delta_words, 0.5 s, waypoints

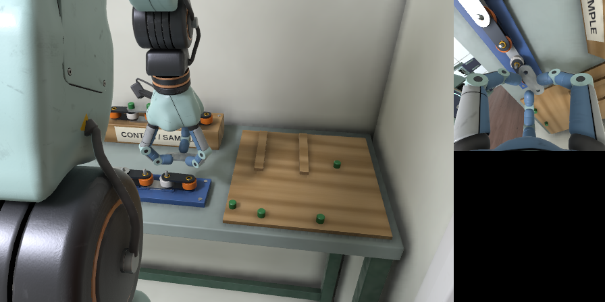R -89 406 562, 1 100 5, 93 -3 37, 28, tips 0 -22 132, 19 11 133, -19 11 133. Base. Camera 1326, -1 57 82, 100 1 0

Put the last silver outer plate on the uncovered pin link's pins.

R left 50 down 15 near 10 tipaway 0 close 15t500503498i495498498m505497497 B500500500
